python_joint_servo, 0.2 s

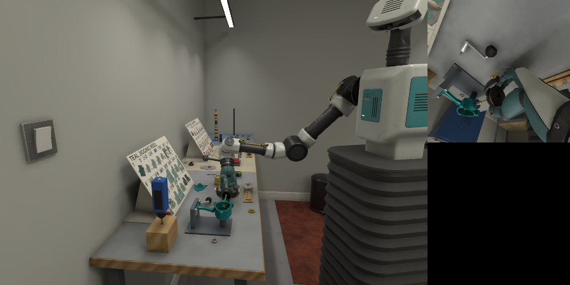R joints 34 15 66 56 -97 96, 548 -188 869, 9 98 -18, -2 -18 -98, 45, tips 15 17 124, 24 75 125, 6 77 125, -10 43 56, -22 42 51. Torso joints 390. Base. Camera 709 772 1300, -11 -97 -21, -99 12 -2
arm.servo_j([0.586, 0.269, 1.155, 0.978, -1.701, 1.673])
arm.gripper.move(0.045)
arm.move_thumb(0.015, 0.017, 0.124)
arm.move_index(0.024, 0.075, 0.125)
arm.move_middle(0.006, 0.077, 0.125)
arm.move_ring(-0.010, 0.043, 0.056)
arm.move_little(-0.022, 0.042, 0.051)
torso.move(0.390)
base.move(0.000, 0.000, 0.000)

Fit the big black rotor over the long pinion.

arm.servo_j([0.600, 0.199, 1.151, 0.922, -1.682, 1.699])
arm.gripper.move(0.030)
arm.move_thumb(0.016, 0.037, 0.120)
arm.move_index(0.023, 0.065, 0.123)
arm.move_middle(0.006, 0.066, 0.122)
arm.move_ring(-0.010, 0.044, 0.055)
arm.move_little(-0.021, 0.042, 0.051)
